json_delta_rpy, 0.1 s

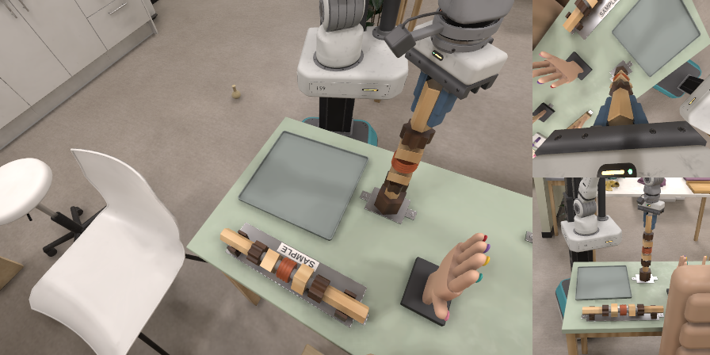R 568 173 309, 0 0 -100, -82 -57 0, 29. Camera 951 47 656, -52 -24 -82, -23 96 -14

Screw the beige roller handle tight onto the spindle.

{"arm": {"position": {"x": 0.4, "y": 0.3, "z": -0.5}, "rotation": {"roll": -0.1, "pitch": 0.1, "yaw": -12.8}, "grip": 0.01}}
